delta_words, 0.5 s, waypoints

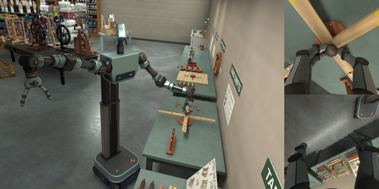R -587 574 1048, 0 100 0, 70 0 71, 126, tips 0 -75 146, 12 74 147, -12 74 147. L 516 1049 1798, 0 100 0, 63 0 -78, 24, tips 0 22 145, 12 -18 146, -12 -19 146. Base. Camera 1170, 2 43 90, 100 -5 0

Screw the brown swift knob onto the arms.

R near 1 L left 1 down 2 near 1 cw 7 close 15t500473487i500520492m500523490 B500500500
